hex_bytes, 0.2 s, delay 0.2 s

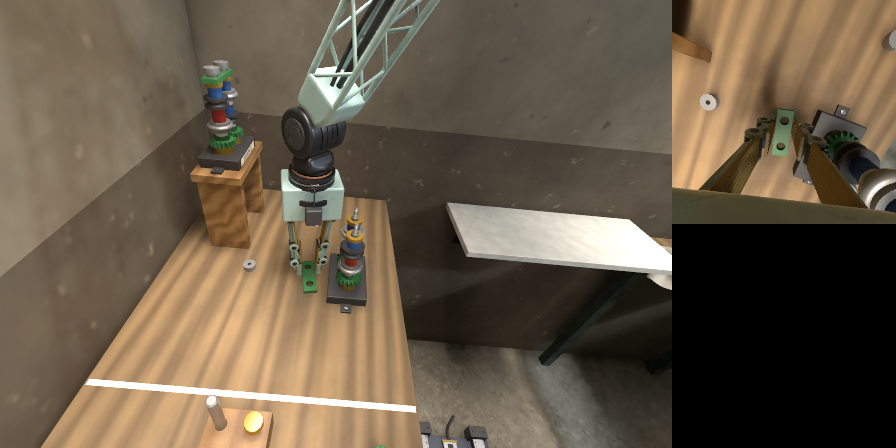R -24 539 518, 0 100 0, 99 0 16, 32. Base. Camera 566, 5 62 78, 100 -8 0

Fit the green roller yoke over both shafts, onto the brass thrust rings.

8027FF7C7800800800E55800800800
